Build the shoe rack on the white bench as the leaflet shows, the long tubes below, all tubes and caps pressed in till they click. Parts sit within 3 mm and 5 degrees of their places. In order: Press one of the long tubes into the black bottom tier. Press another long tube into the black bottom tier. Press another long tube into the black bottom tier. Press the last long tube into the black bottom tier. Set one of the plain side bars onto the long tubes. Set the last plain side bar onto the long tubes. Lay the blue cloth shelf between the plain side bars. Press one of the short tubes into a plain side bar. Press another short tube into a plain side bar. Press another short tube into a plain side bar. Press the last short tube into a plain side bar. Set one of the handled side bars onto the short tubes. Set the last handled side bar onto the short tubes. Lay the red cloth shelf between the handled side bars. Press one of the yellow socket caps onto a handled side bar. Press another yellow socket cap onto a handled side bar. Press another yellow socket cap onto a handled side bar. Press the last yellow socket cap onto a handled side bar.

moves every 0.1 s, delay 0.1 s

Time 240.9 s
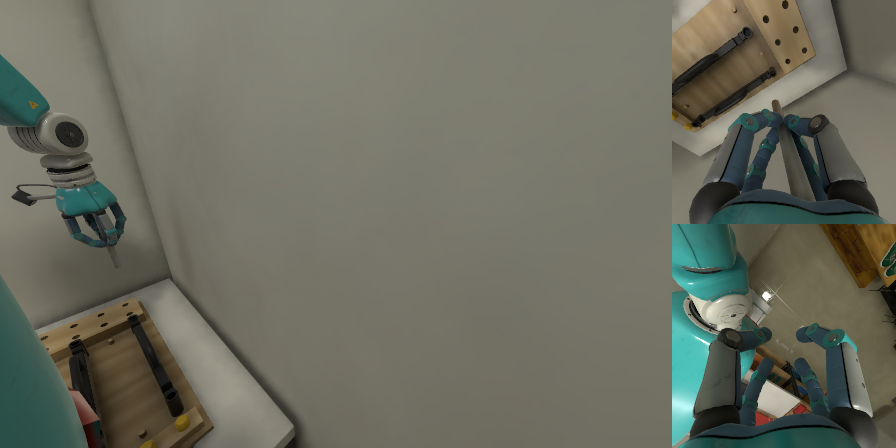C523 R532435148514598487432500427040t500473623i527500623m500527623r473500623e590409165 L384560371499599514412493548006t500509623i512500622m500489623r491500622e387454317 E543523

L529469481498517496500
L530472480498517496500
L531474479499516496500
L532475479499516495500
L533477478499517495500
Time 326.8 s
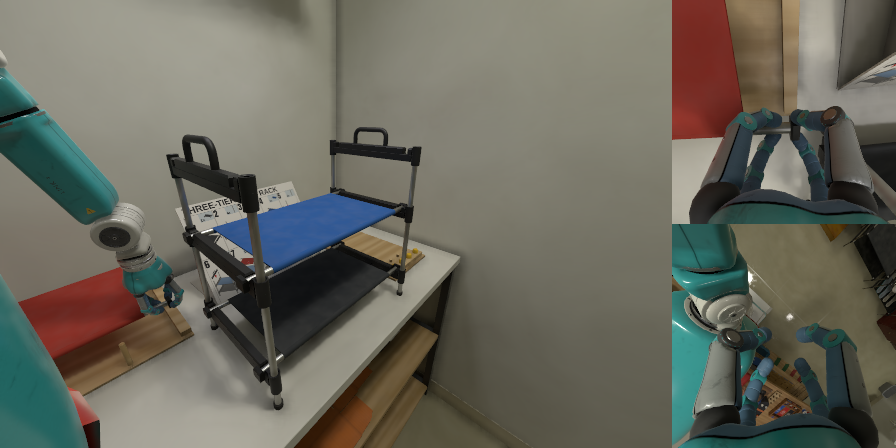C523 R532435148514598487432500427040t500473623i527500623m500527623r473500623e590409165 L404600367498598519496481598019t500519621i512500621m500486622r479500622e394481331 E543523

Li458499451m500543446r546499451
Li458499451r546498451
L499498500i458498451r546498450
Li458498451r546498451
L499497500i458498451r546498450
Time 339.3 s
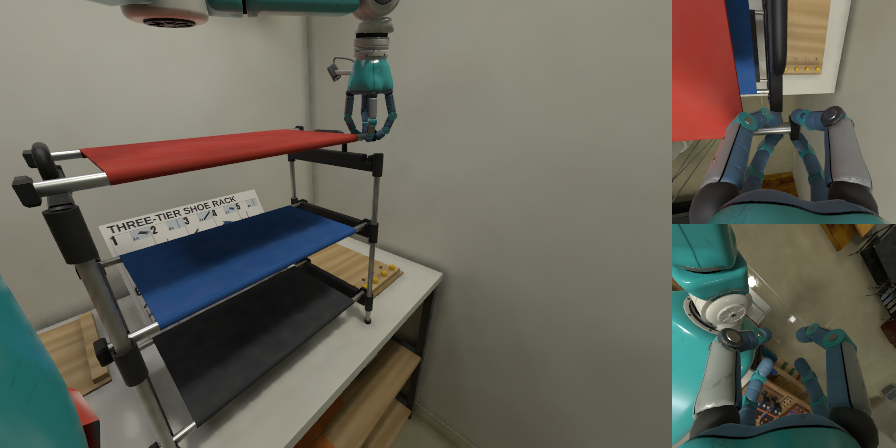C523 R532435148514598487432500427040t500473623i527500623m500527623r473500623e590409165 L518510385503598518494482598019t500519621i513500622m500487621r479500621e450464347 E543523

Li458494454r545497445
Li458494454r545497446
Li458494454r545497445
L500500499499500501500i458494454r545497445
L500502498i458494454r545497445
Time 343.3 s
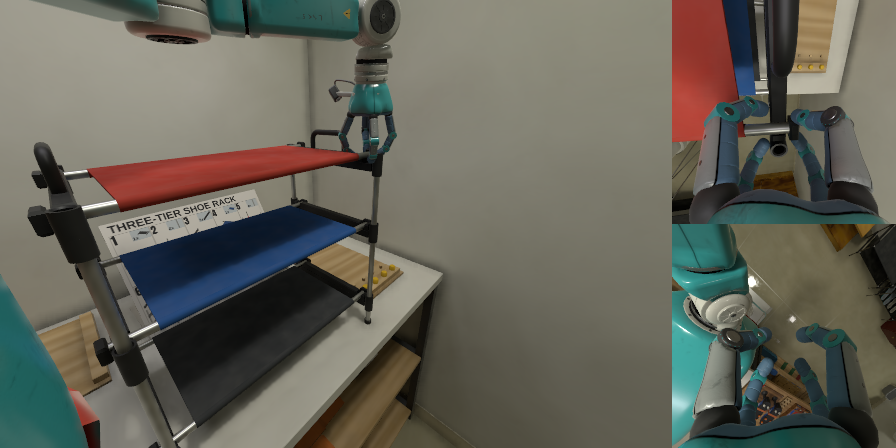C523 R532435148514598487432500427040t500473623i527500623m500527623r473500623e590409165 L519519385503599516493484599039t500519621i531500621m500467620r480500621e450469348 E543523

L499503500
L499501500
hold
hold
hold
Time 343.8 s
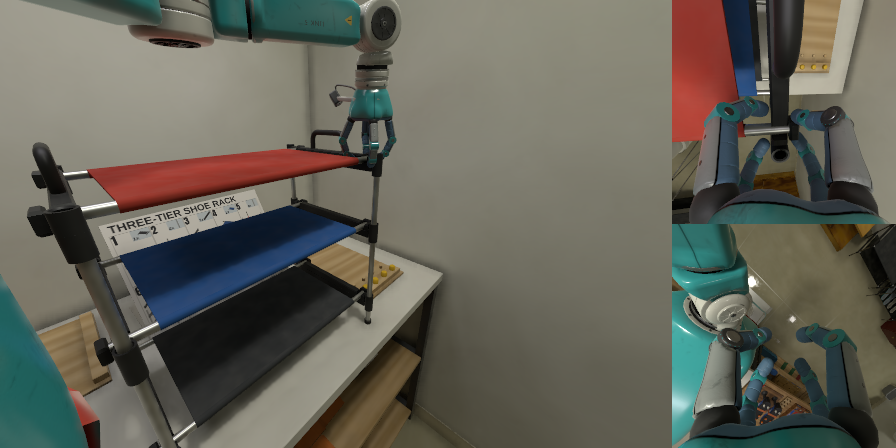C523 R532435148514598487432500427040t500473623i527500623m500527623r473500623e590409165 L519521385502599515493485599039t500519621i531500621m500467620r480500621e451469348 E543523

L499500500t500477486m500501501r540500463
Lt500492496m500501500r518500491
Lt500501500i501500500m500499500r499500500
Lt500502500i502500500m500497500r498500500
Lt500502500i505500500m500496500r497500500
Lt500503500i507500501m500496500r498500500
Lm500499500r498500500
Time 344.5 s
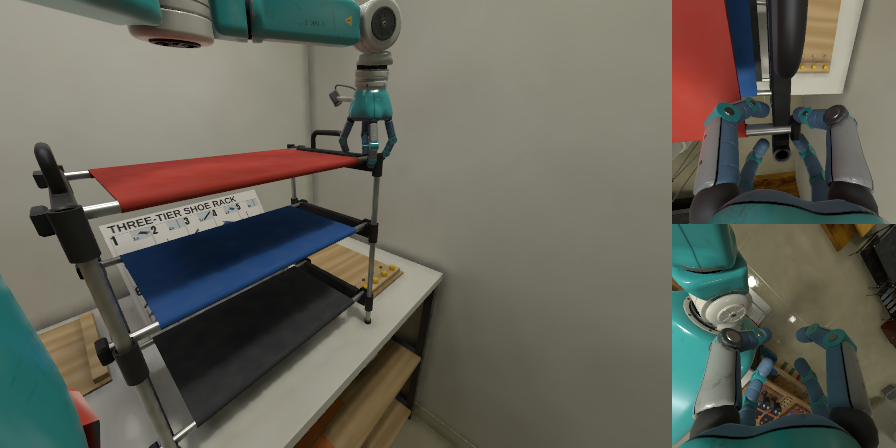C523 R532435148514598487432500427040t500473623i527500623m500527623r473500623e590409165 L518521385502599515494485599043t500523621i530500621m500465620r477500621e451469348 E543523

Lt500502500i507500501m500502500r498500500
Lm500504500r499500500
Lm500506500
hold
hold
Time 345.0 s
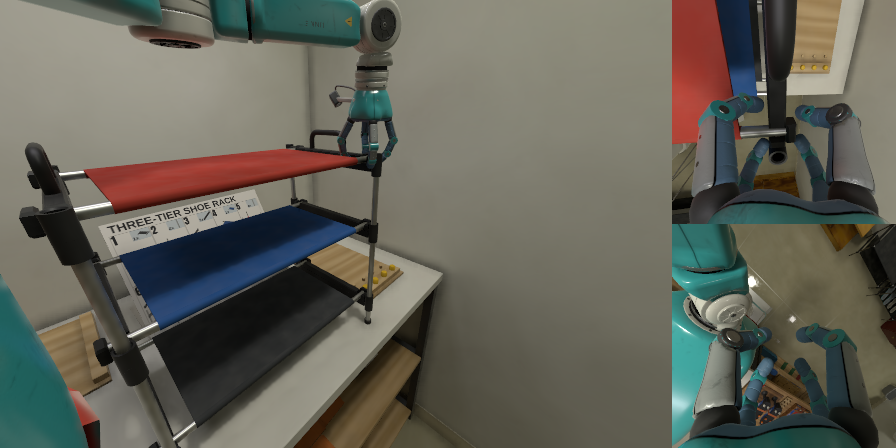C523 R532435148514598487432500427040t500473623i527500623m500527623r473500623e590409165 L518522385502599515493485599043t500525621i537500622m500468620r475500621e451470348 E543523

hold
Lm500502499
hold
Li501500499m500502499
Lm500502499
hold
Lt500505500i504500500m500499500r495500500
Lt500509501i506500501m500497502r491500501
Lt500509502i508500502m500495503r491500502
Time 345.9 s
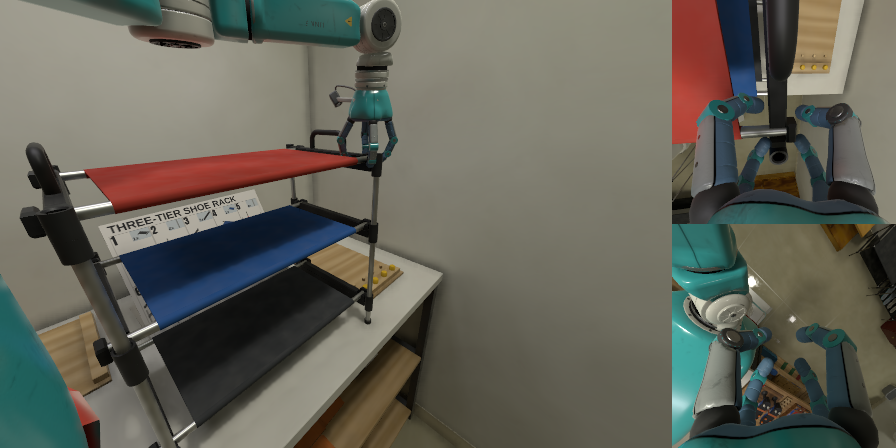C523 R532435148514598487432500427040t500473623i527500623m500527623r473500623e590409165 L518522385502599515494485599045t500528621i537500621m500469620r473500621e451470348 E543523

Li508500502m500495503r493500501
Lt500503501i507500502m500495503r496500501
hold
Lt500501500m500498501
hold
hold
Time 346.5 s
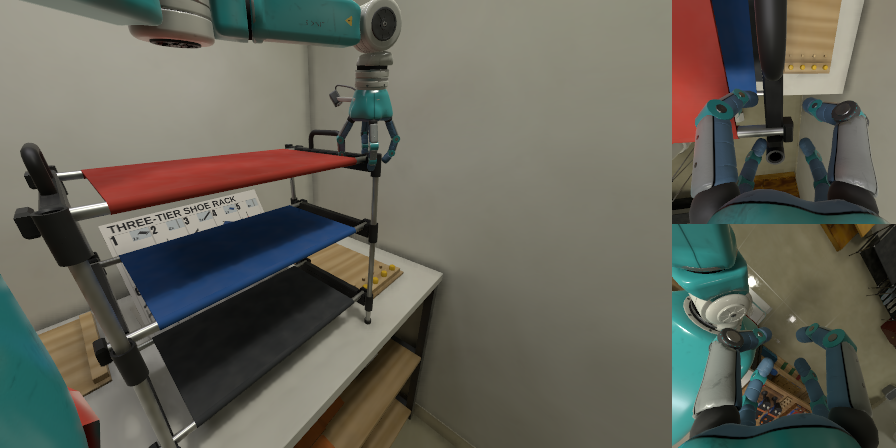C523 R532435148514598487432500427040t500473623i527500623m500527623r473500623e590409165 L518521385502599515494485599061t500536623i545500624m500462624r464500623e451469348 E543523

L499493499t500495500i493500499m500502499r505500500
L499484500i489500499
L500473500t500495500i488500499r505500500
L499467498t500495500i488500500r505500500
L497468491499504501500t500499500i498500500m500502500r502500500
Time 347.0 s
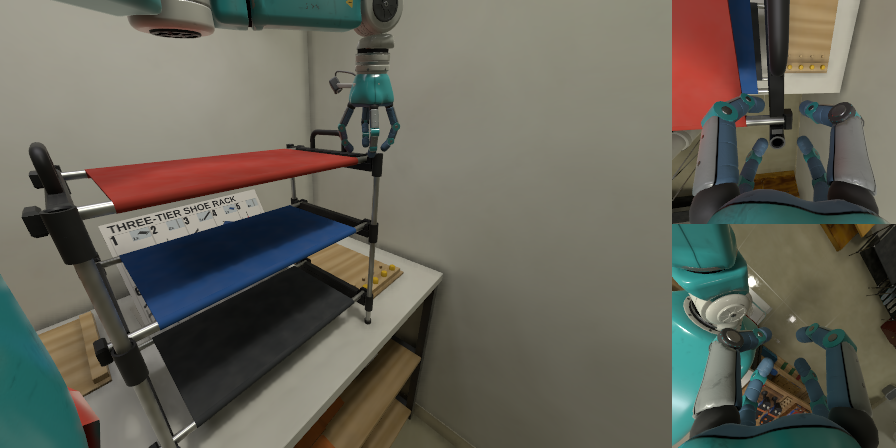C523 R532435148514598487432500427040t500473623i527500623m500527623r473500623e590409165 L518512385502599515493485599053t500530623i533500623m500463623r469500623e451465347 E543523

L494474482498508503500t500487496i484500495m500520495r518500494e492484497
L489481469498512504500t500498500i497500500m500503500r503500500
L485486458498516505500i497500501m500504501
L484492452497517505500i502500502m500499502
L484495451497517505500
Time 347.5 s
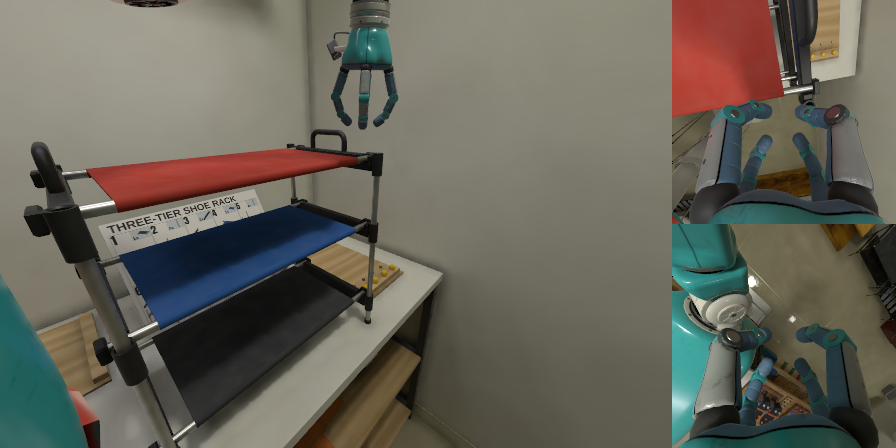C523 R532435148514598487432500427040t500473623i527500623m500527623r473500623e590409165 L513503370498599512515489598041t500526623i527500623m500471623r475500623e445459347 E543523

L484497451498517506500m500502500
L484497451498517506500
L483497451498517505500
L482497451499516506500
L483497451499516506500
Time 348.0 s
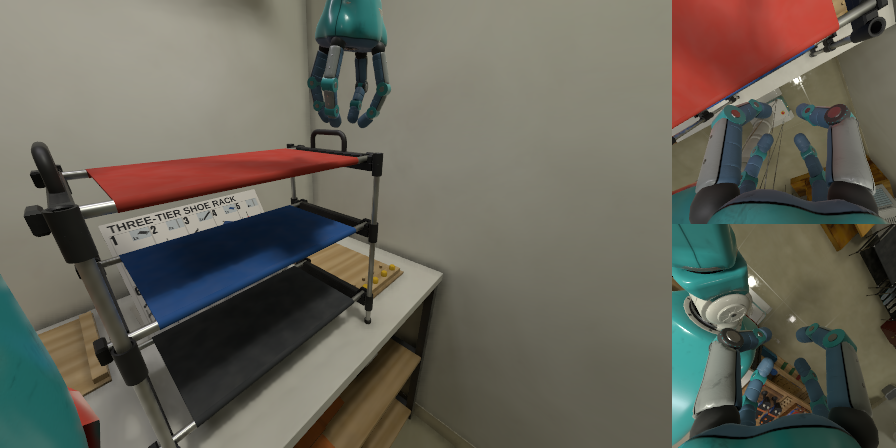C523 R532435148514598487432500427040t500473623i527500623m500527623r473500623e590409165 L503502340490599511549495587040t500527623i527500623m500473623r474500623e437456345 E543523

L484497452499516506500
L486497459500514505500
L489498469500511503500e504493498
L494499483499506502500
hold
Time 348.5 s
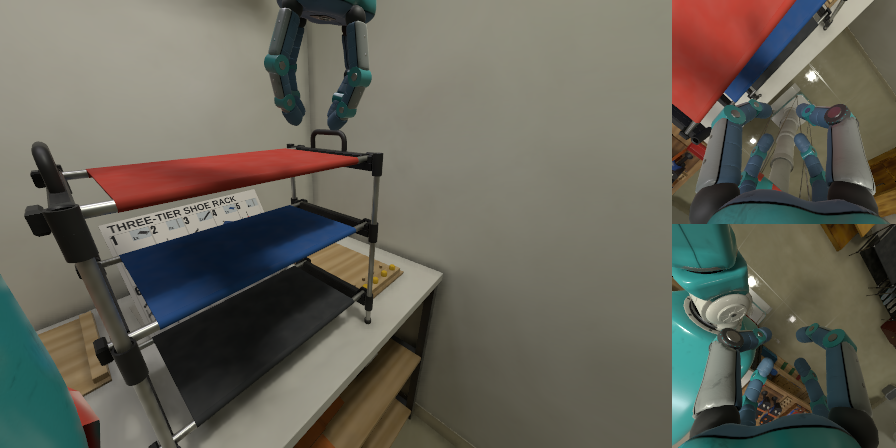C523 R532435148514598487432500427040t500473623i527500623m500527623r473500623e590409165 L496501322486598514568500574040t500527623i527500623m500473623r474500623e438453345 E543523

hold
hold
hold
hold
R499499500 L499498500
R499499503500500502500
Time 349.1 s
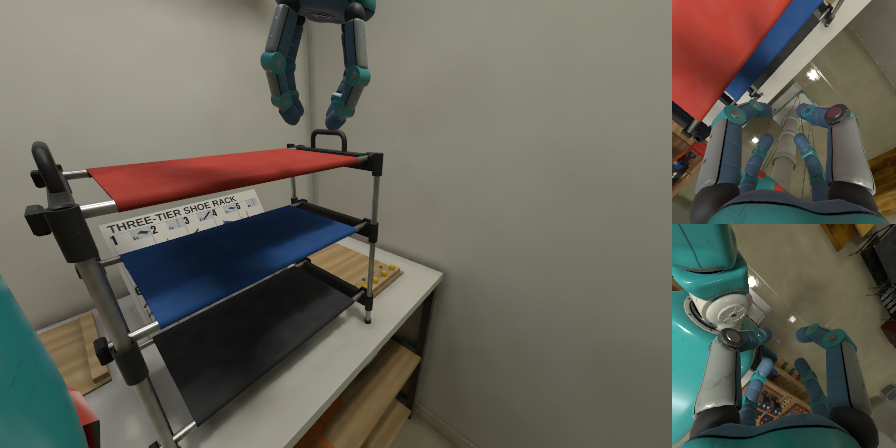C523 R532435148514598487432500427040t500473623i527500623m500527623r473500623e590409165 L496501322485598513568500574040t500527623i527500623m500473623r474500623e438453345 E543523

R499498509500499505500
R499497516500499509500e511508503
R500496523499499512500e515511503
R500496530500498515500e518515504
R501496536502498517500e520518505
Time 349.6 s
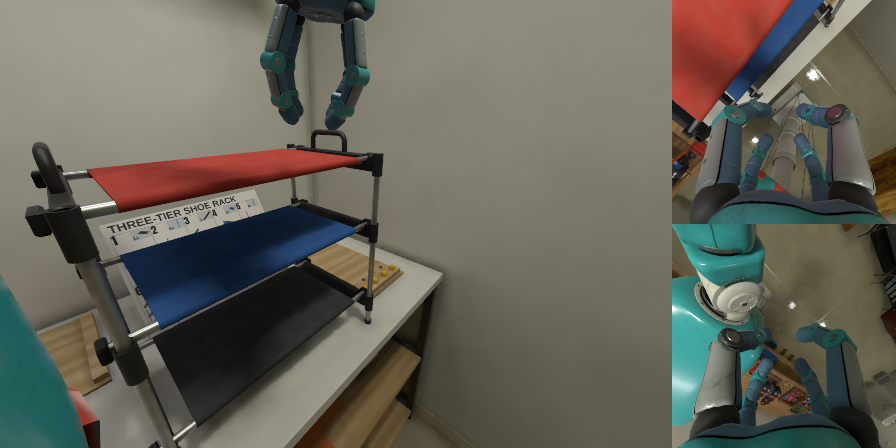C523 R531434156499599486434489426040t500473623i527500623m500527623r473500623e595413167 L496501322485598513568500574040t500527623i527500623m500473623r474500623e438453345 E543523

R504497543503498518500e522522504
R507498548504499519500e523525503
R511501552506500519500e524528501 L500499499
R515504554508500518500e523529499
R520508556509501517500e522531496
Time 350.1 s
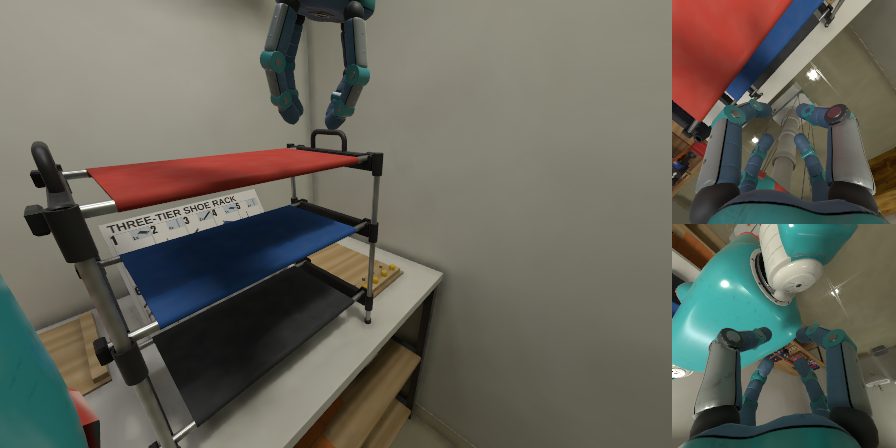C523 R535434185462592494444472422040t500473623i527500623m500527623r473500623e609428169 L496501322485598513568500574040t500527623i527500623m500473623r474500623e438453345 E543523

R524513555510502515500e519532494
R526518552510502512500e516531492
R528521548510503510500e514530491
R529524542510503507500e511527490
R529526537509503505500e509525488
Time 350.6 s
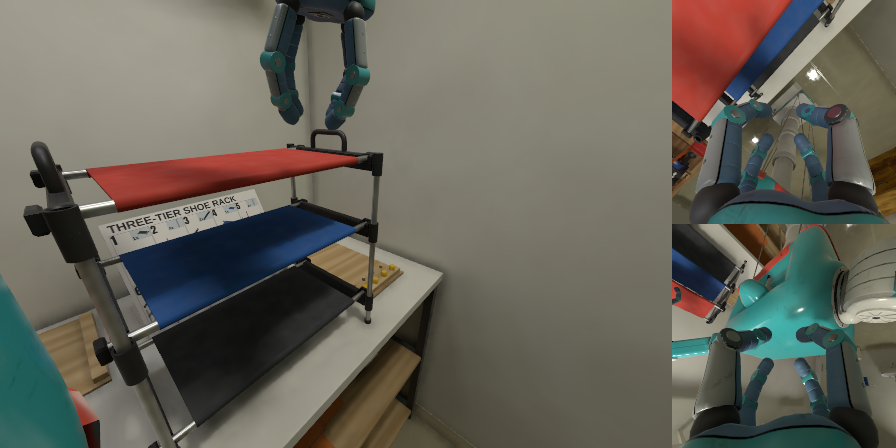C523 R548443211443582509447473419040t500473623i527500623m500527623r473500623e616442166 L496501322485598513568500574040t500527623i527500623m500473623r474500623e438453345 E543523

R527526531508503503500e506521489
R524524524507503501500
R519521518505502500500
R514517512504502500500
R509512507
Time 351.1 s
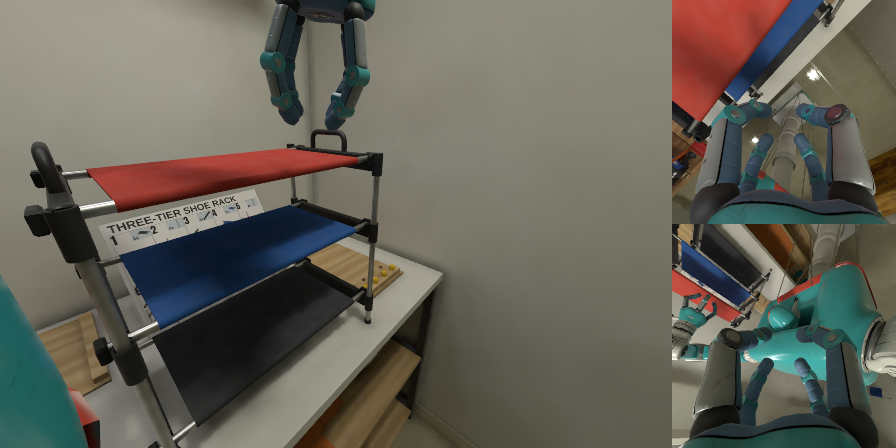C523 R561456226440577522445480419040t500473623i527500623m500527623r473500623e620453161 L496501322485598513568500574040t500527623i527500623m500473623r474500623e438453345 E543523

R505505503
R501500501501500499500
hold
hold
hold
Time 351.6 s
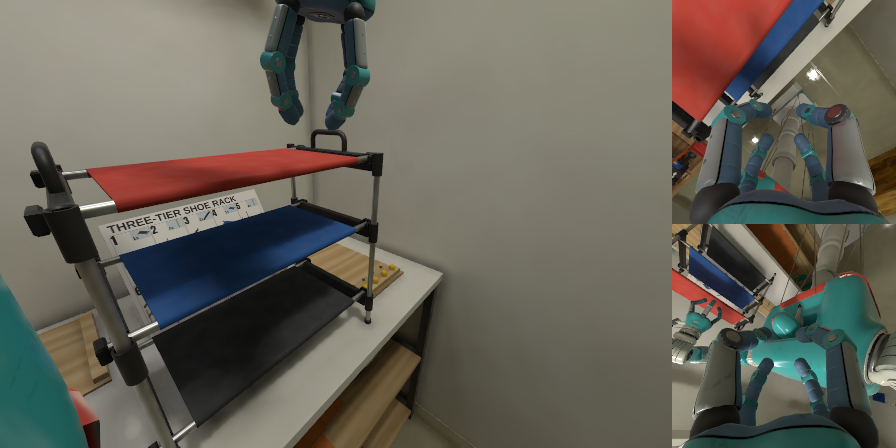C523 R563459228441577524444483419040t500473623i527500623m500527623r473500623e620455160 L496501322485598513568500574040t500527623i527500623m500473623r474500623e438453345 E543523

hold
R499499499
hold
R499499498
hold
R499498499
hold
Rt500503500i498500500m500498500r502500500
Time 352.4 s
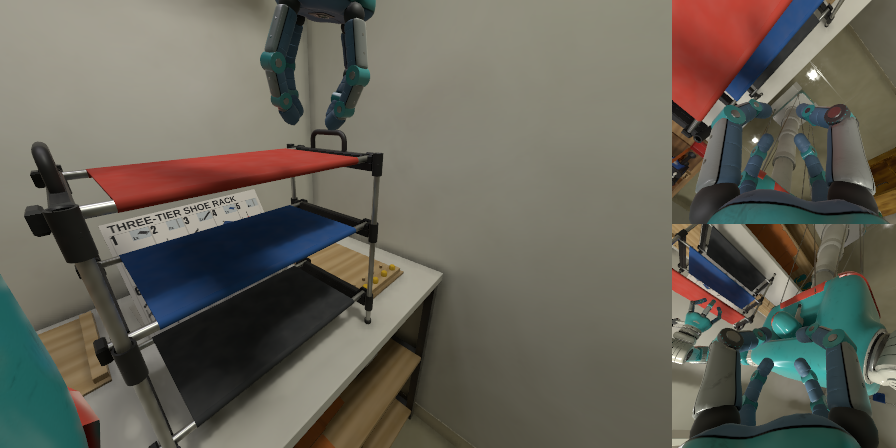C523 R563458228441577524444483419040t500473623i527500623m500527623r473500623e620455160 L496501322485598513568500574040t500527623i527500623m500473623r474500623e438453345 E543523

R499494499t500504499i496500499m500496499r504500499
R499487499t500516493i479500491m500479491r521500491
R499483499t500501500i498500500m500498500r502500500
R499482500t500512495i484500493m500484493r516500493
R500487500t500494503i508500504m500508504r492500504
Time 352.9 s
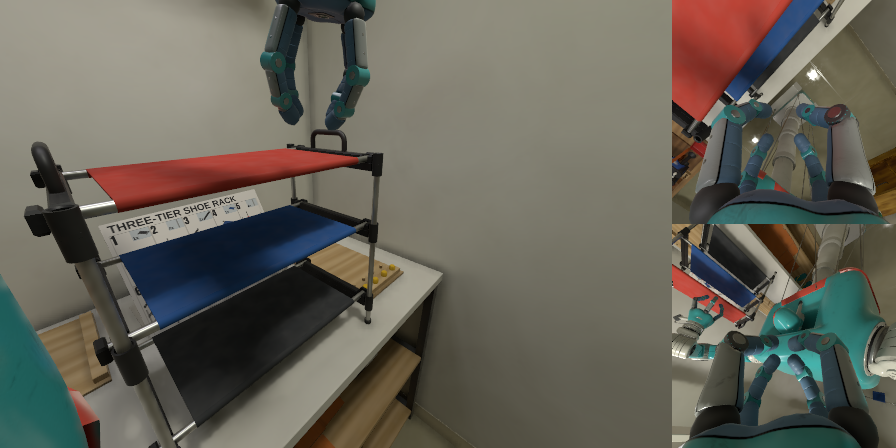C523 R563452228441577524444483419020t500482621i516500620m500516620r484500620e620452162 L496501322485598513568500574040t500527623i527500623m500473623r474500623e438453345 E543523

hold
hold
R499499499
hold
R500500500
R503505503
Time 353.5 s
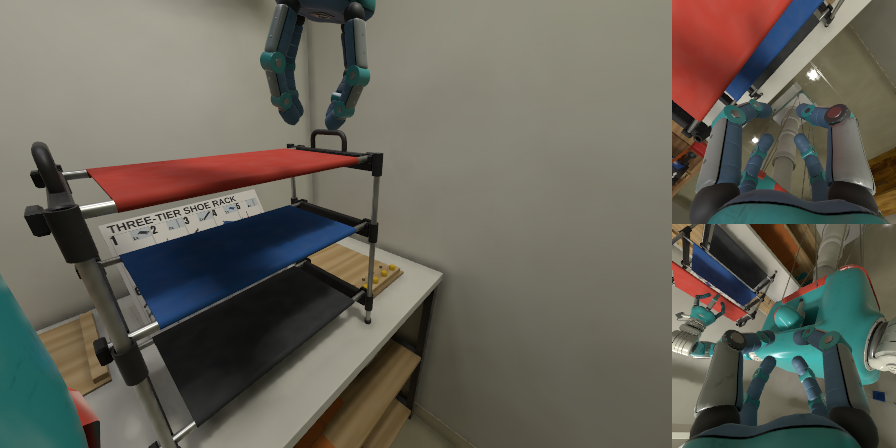C523 R563451228441577524444483419032t500477623i522500623m500522623r478500623e620452163 L496501322485598513568500574040t500527623i527500623m500473623r474500623e438453345 E543523

R508512508500501499500e503508503
R514520513500502497500e506516507
R518528516501502496500e507523509
R521535519501502496500e508530509
R524540520501503496500e507534509
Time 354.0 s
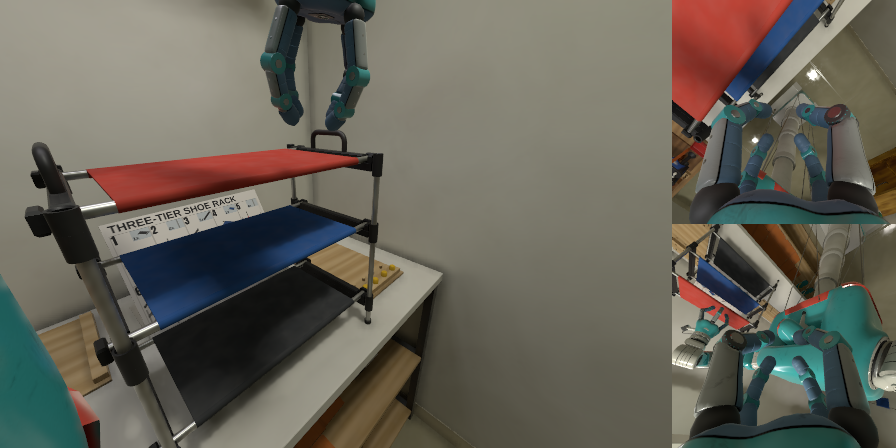C523 R570462234445580526442486420032t500477623i523500623m500523623r477500623e623462167 L496501322485598513568500574040t500527623i527500623m500473623r474500623e438453345 E543523

R525545519501504496500e506540506
R524548517502504496500e504543504
R524549515502505496500e501545501
R522549512501506496500e498544500
R520547508501506496500e495544498
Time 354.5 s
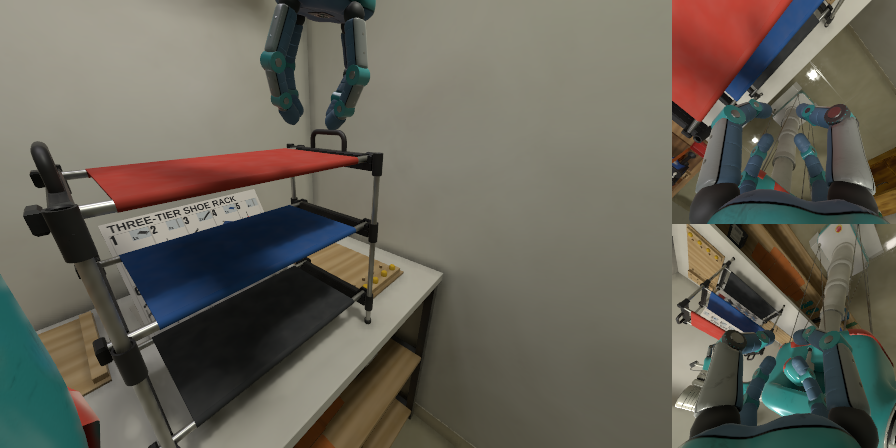C523 R583485244452582531436491424032t500477623i523500623m500523623r477500623e625480169 L496500322485598513568500574040t500527623i527500623m500473623r474500623e438453345 E543523

R517542505501506496500e493539495
R514537502500506497500e493533494
R511529501500505498500e493526494
R508521500500503498500e494519495
R504512499500502498500e496512497
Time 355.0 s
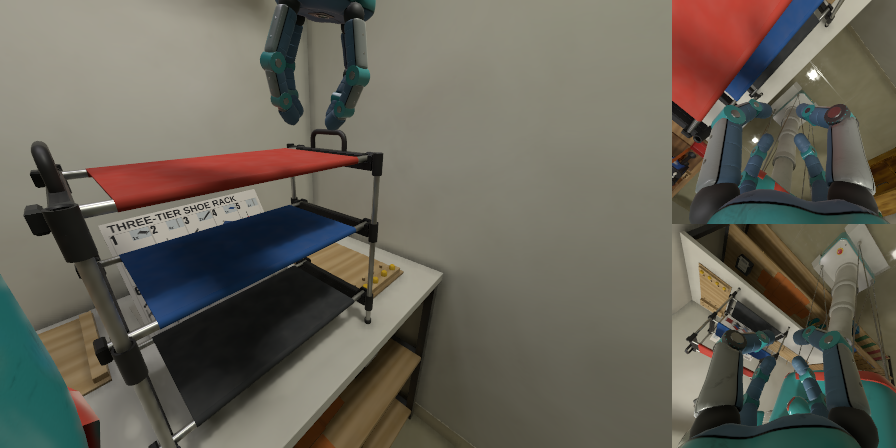C523 R593509247460584537427496431032t500477623i523500623m500523623r477500623e621502166 L496501322485598513568500574040t500527623i527500623m500473623r474500623e438453345 E543523

R501505499e499504497
Re500500499
hold
hold
hold
R500500499500501500500
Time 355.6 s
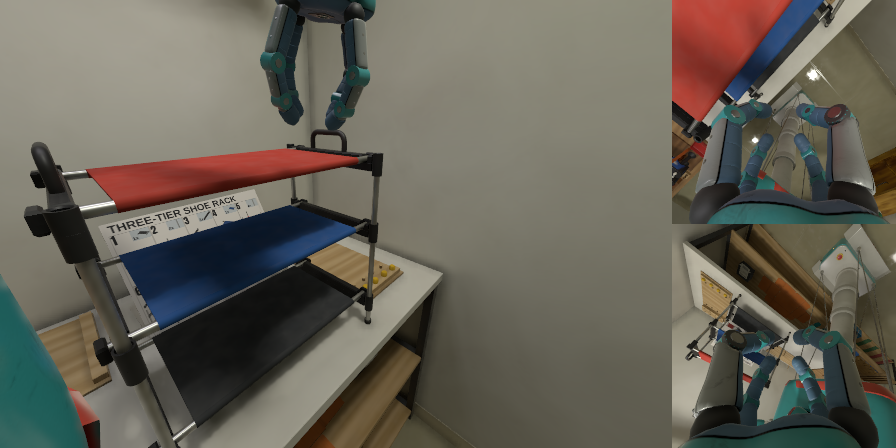C523 R594512247462585537427497432032t500477623i523500623m500523623r477500623e620503166 L496501322485598513568500574040t500527623i527500623m500473623r474500623e438453345 E543523

R502506499e498506497
R505514498500503499500e495513495
R508523497499505498500e491522494
R510532495499506498500e487528491
R511540492499508498500e482532486
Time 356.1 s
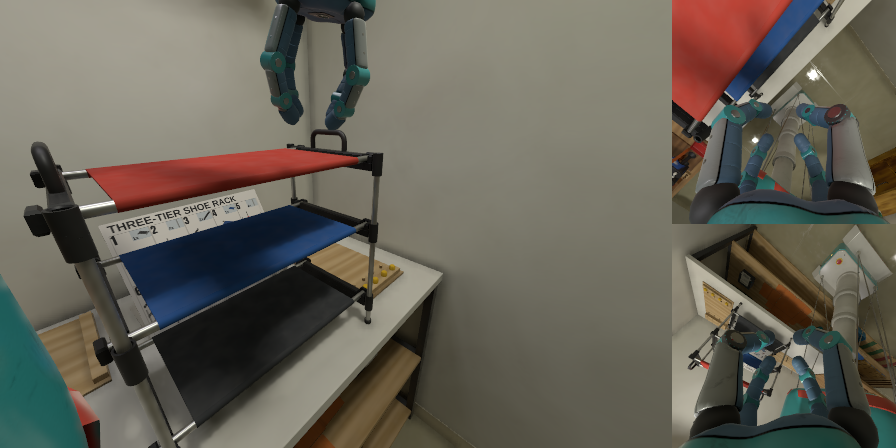C523 R597520246465586538423497436032t500477623i523500623m500523623r477500623e618509164 L496501322485598513568500574040t500527623i527500623m500473623r474500623e438453345 E543523

R512546487498510497500e477536483
R513549482496511496500e473536480
R512551477495512496500e469535478
R510552472494513496500e466533476
R508551467493513495500e463530475
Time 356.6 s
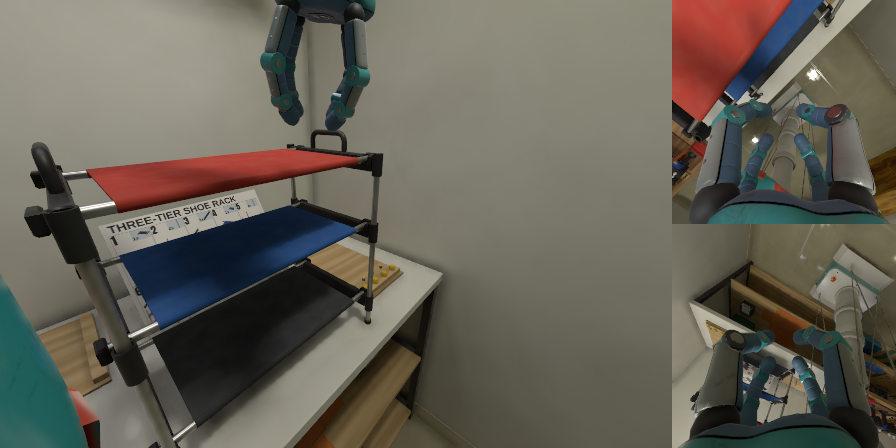C523 R604547237478590539412499453032t500477623i523500623m500523623r477500623e605527154 L496501322485598513568500574040t500527623i527500623m500473623r474500623e438453345 E543523

R506546464492512495500e463524476
R504541463491511496500e464519478
R502534466492510497500e468515481
R500526470493508497500e474510484
R499519477494506498500e480507488
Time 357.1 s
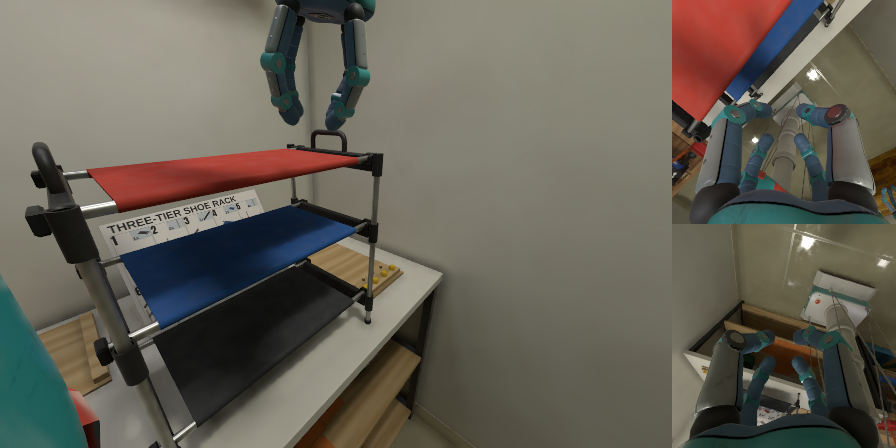C523 R607571217493596527403500474032t500477623i523500623m500523623r477500623e583541140 L496501322485598513568500574040t500527623i527500623m500473623r474500623e438453345 E543523

R499511485496504499500e488504493
hold
hold
hold
R500499500
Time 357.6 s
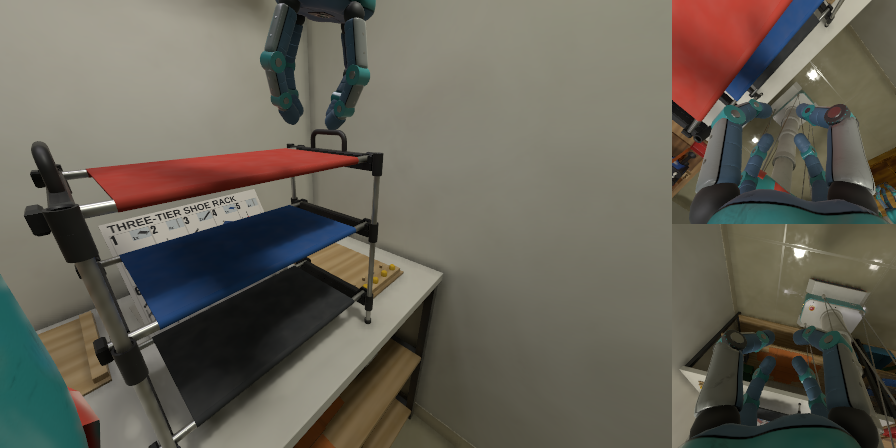C523 R607574214494597524403500478032t500477623i523500623m500523623r477500623e580542138 L496501322485598513568500574040t500527623i527500623m500473623r474500623e438453345 E543523

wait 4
R500499500
hold
hold
hold
E489500
E465500
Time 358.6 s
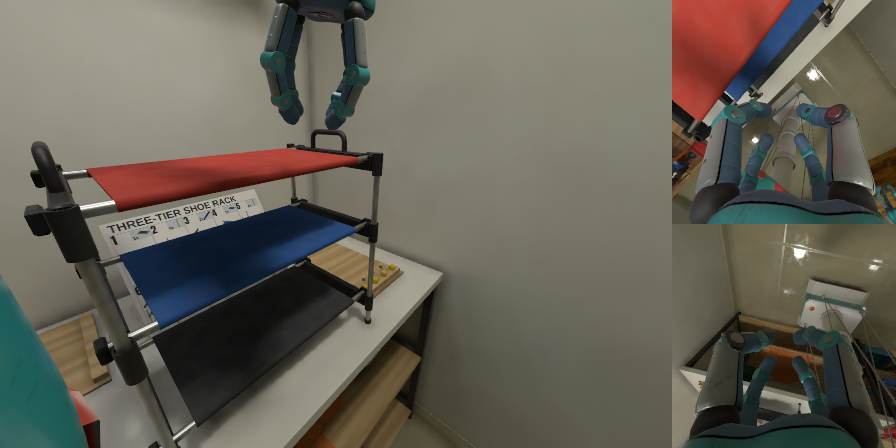C523 R608574214494597524403500477032t500477623i523500623m500523623r477500623e580542138 L496501322485598513568500574040t500527623i527500623m500473623r474500623e438453345 E543523

E432500
E400500
E374500
E358500
E353500
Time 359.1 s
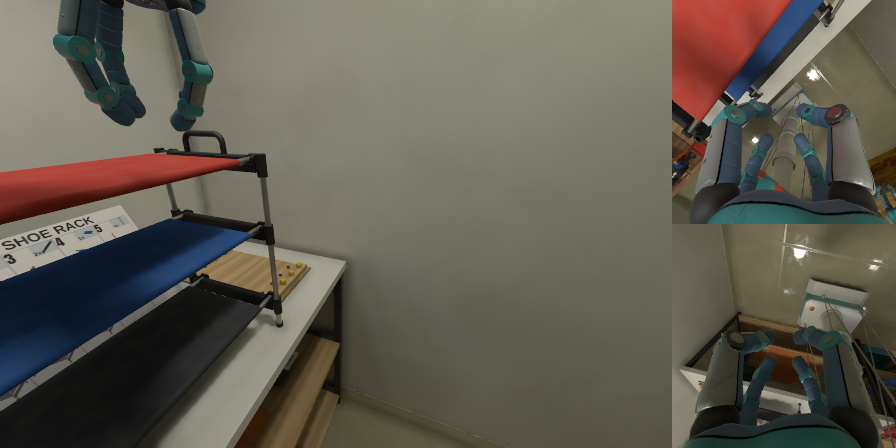C523 R604574262484597519423500437032t500477623i523500623m500523623r477500623e612542182 L456501310481598505528500596040t500527623i527500623m500473623r474500623e394453305 E517523

E359500
E378500
E407500
E442500
hold
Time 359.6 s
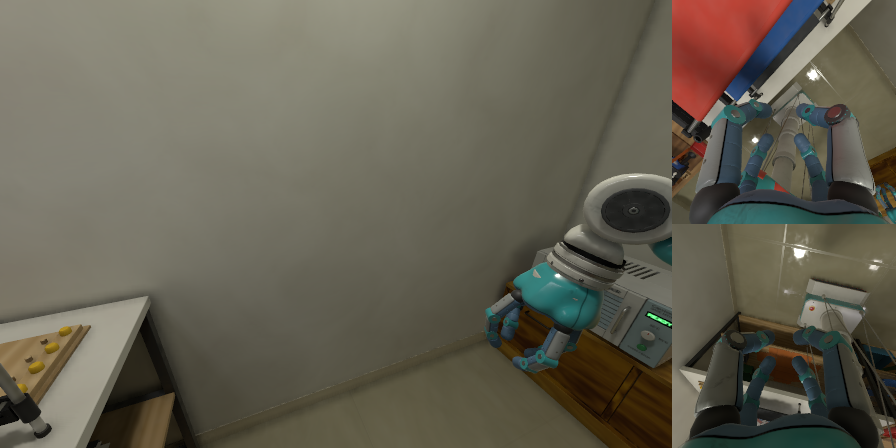C523 R559574320476597505482500402032t500477623i523500623m500523623r477500623e617542264 L415501261482598492460500592040t500527623i527500623m500473623r474500623e371453217 E477523

hold
hold
hold
hold
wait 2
B506500495
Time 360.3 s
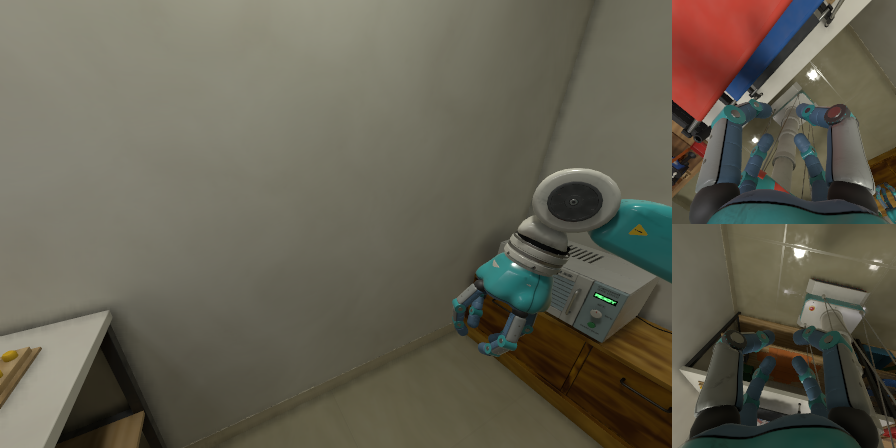C523 R555574322476597504485500401032t500477623i523500623m500523623r477500623e616542269 L414501258482598491456500590040t500527623i527500623m500473623r474500623e371453212 E474523

B518500486
B532499474
R499501505 B544499463
B552500457
B557499451
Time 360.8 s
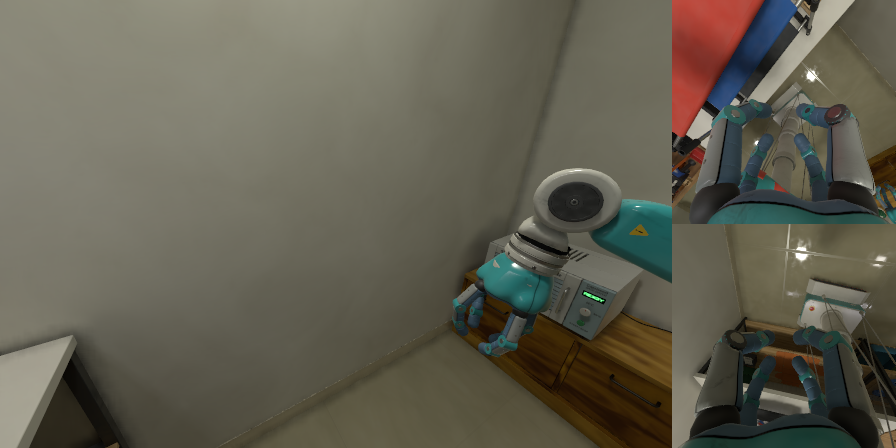C523 R555574322475597504485500401032t500477623i523500623m500523623r477500623e616542267 L414501258482598491456500590040t500527623i527500623m500473623r474500623e373453207 E474523

L500499498 B557497451
B553496457
B544496468
B533495482
L501497494 B519494499
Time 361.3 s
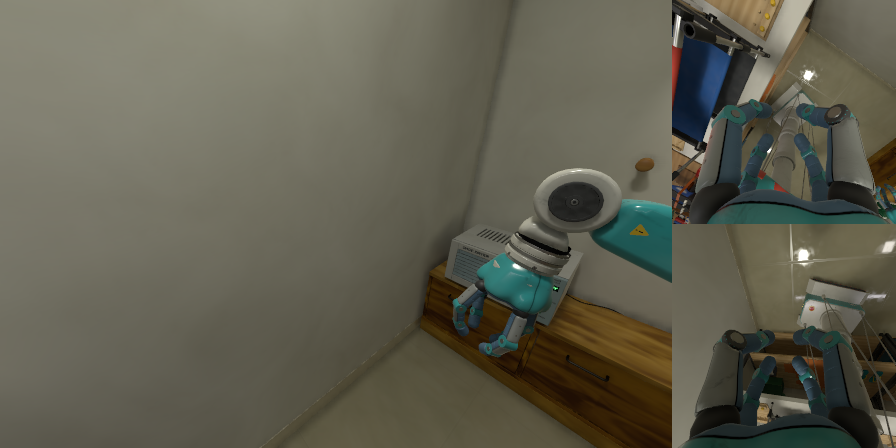C523 R555574322476597503485500401032t500477623i523500623m500523623r477500623e616542267 L414501258483598491456501590040t500527623i527500623m500473623r474500623e373453208 E474523

R501497496 B510493516
B514493528
B527495541
L497501505 B538497564
R495500507 B545497580
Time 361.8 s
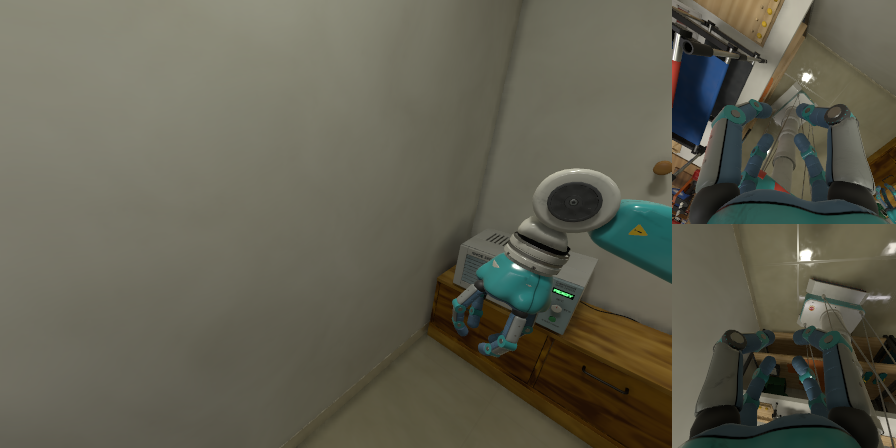C523 R555574322475597504485500401032t500477623i523500623m500523623r477500623e615542269 L414500258482598491456500590040t500527623i527500623m500473623r474500623e371453212 E474523

R497499501 B547498585
L503497496 B544500581
B537503559
B526504538
L499500500 B512505518
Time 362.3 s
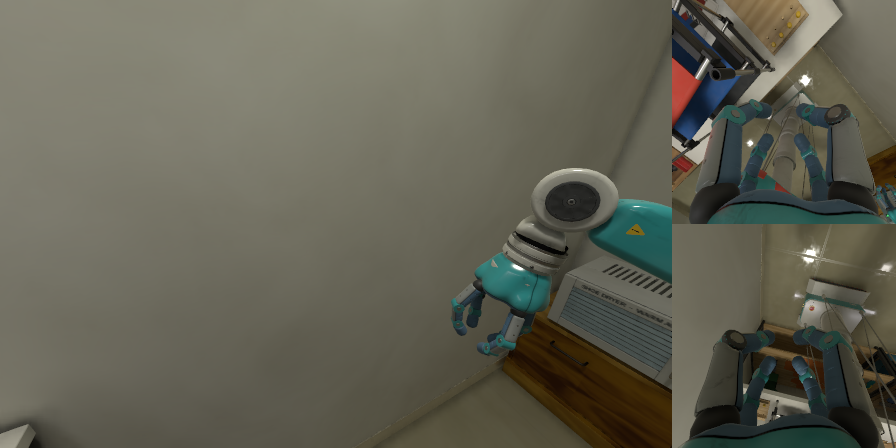C523 R555574322476597503485500401032t500477623i523500623m500523623r477500623e616542268 L414501257483598491456501590040t500527623i527500623m500473623r474500623e372453211 E474523

R504498496 B504506511
L505496494 B501507524
R501498498 L501498498 B500507544
B500508557
L497500501 B500507562
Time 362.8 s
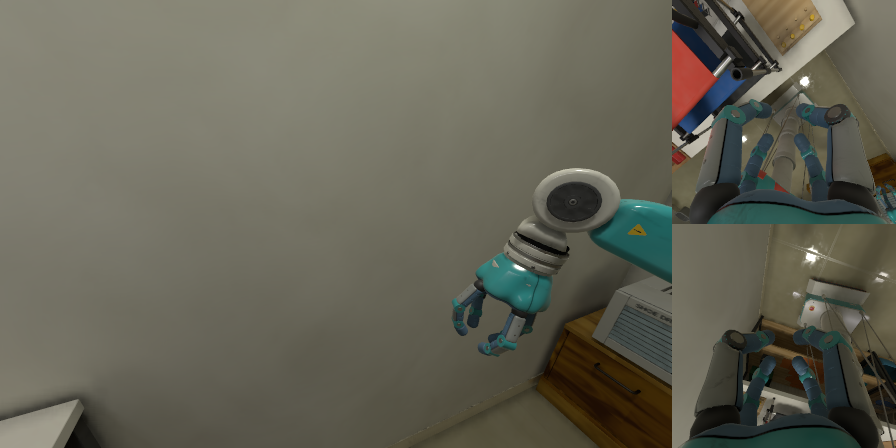C523 R555574322475597504485500401032t500477623i523500623m500523623r477500623e616542267 L414501258482598491456500590040t500527623i527500623m500473623r474500623e371453215 E474523

B500509556
R502499499 B500511542
B500513526
R499499500
L501499501
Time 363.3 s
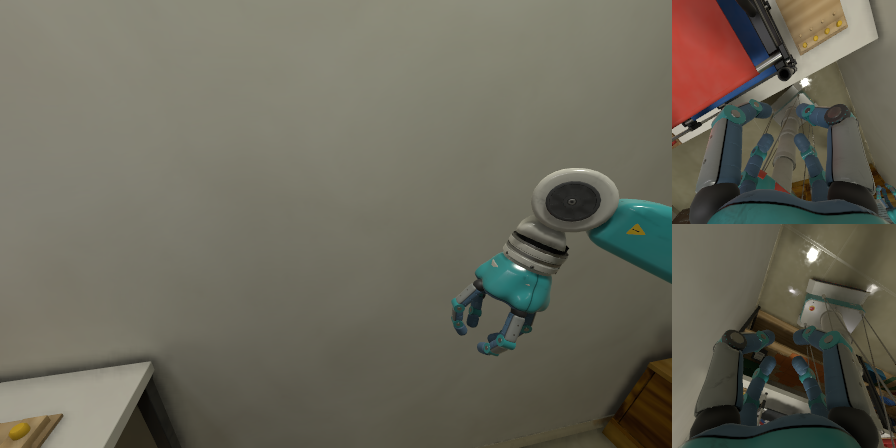C523 R555574322476597504485500401032t500477623i523500623m500523623r477500623e616542268 L414501257483598491456500590040t500527623i527500623m500473623r474500623e372453212 E474523

R503498498
hold
hold
hold
hold
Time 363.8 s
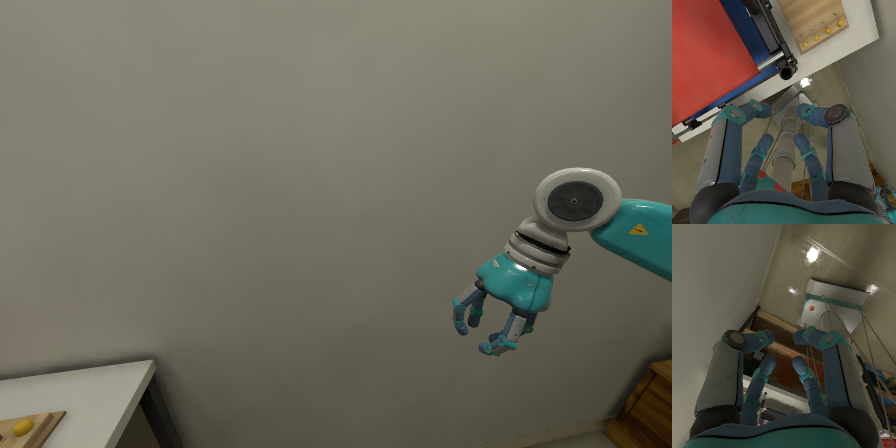C523 R555574322476597504485500401032t500477623i523500623m500523623r477500623e616542268 L414501258483598491456500590040t500527623i527500623m500473623r474500623e372453212 E474523

hold
hold
hold
B500500501
B500500505
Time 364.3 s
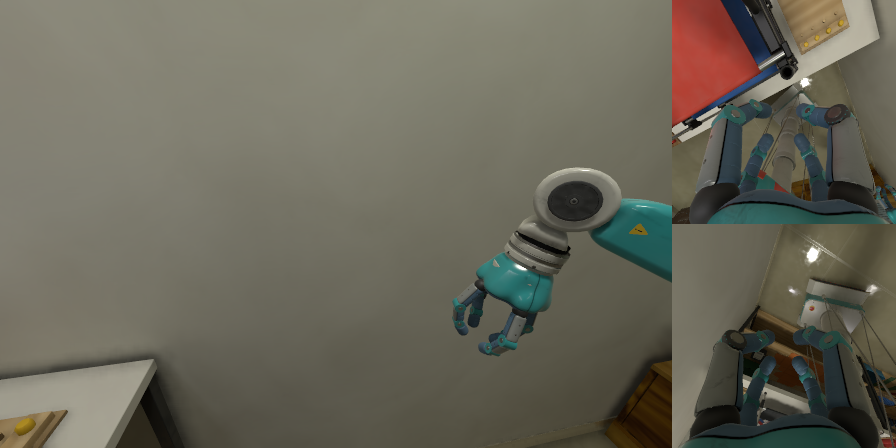C523 R555574322476597503485500401032t500477623i523500623m500523623r477500623e616542268 L414501258483598491456501590040t500527623i527500623m500473623r474500623e372453211 E474523

B502500511
B502500518
B500501526
L500499499 B499501534
R500499499 B499502541
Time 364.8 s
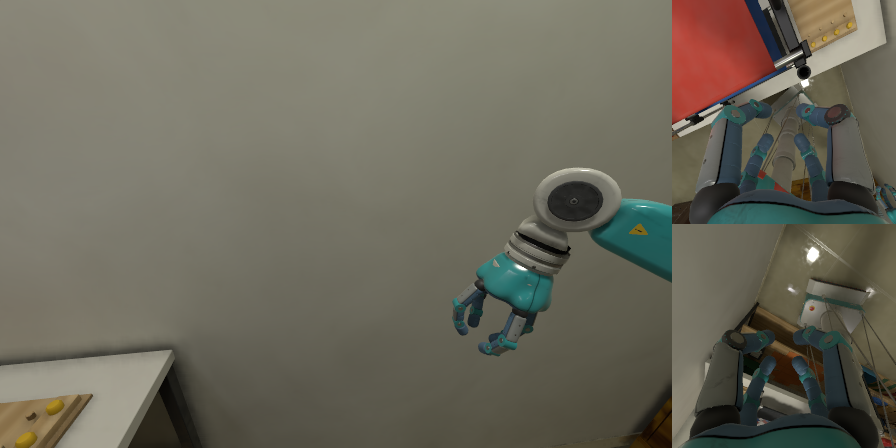C523 R555574322476597504485500401032t500477623i523500623m500523623r477500623e616542269 L414501258482598491456500590040t500527623i527500623m500473623r474500623e371453212 E474523

B498503548
R499499501 L499499500 B497504555
B496505562
B496507567
R500499499 B496508573
